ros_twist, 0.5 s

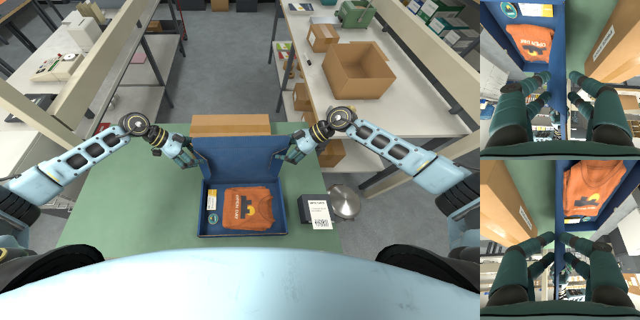R 452 -148 258, -6 64 -76, -100 -4 5, 5, tips 19 -14 129, 19 6 126, -19 13 129, -19 -14 129. L 442 151 258, -2 -64 -77, 100 3 -5, 25, tips 19 21 131, 19 -21 131, -19 -22 131, -19 21 131. Base. Head 0 60. Camera 121 0 803, 50 0 -87, 0 -100 0

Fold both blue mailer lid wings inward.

right_twist: {linear: {x: -0.008, y: -0.034, z: 0.002}, angular: {x: 0.00, y: 0.00, z: 0.00}}
right_gripper: {position: 0.037}
right_thumb: {thumb_x: 0.000, thumb_y: -0.032, thumb_z: 0.005}
right_index: {index_x: 0.000, index_y: 0.044, index_z: 0.012}
right_middle: {middle_x: 0.000, middle_y: 0.048, middle_z: 0.008}
right_ring: {ring_x: 0.000, ring_y: -0.038, ring_z: 0.005}
left_twist: {linear: {x: -0.011, y: 0.033, z: 0.001}, angular: {x: 0.00, y: 0.00, z: 0.00}}
left_gripper: {position: 0.042}
left_thumb: {thumb_x: 0.000, thumb_y: 0.013, thumb_z: 0.000}
left_index: {index_x: 0.000, index_y: -0.012, index_z: 0.000}
left_middle: {middle_x: 0.000, middle_y: -0.015, middle_z: 0.000}
left_ring: {ring_x: 0.000, ring_y: 0.011, ring_z: 0.000}
cmd_vel: {linear: {x: 0.000, y: 0.000}, angular: {z: 0.000}}
head: {pan: 0.00, tilt: 0.00}
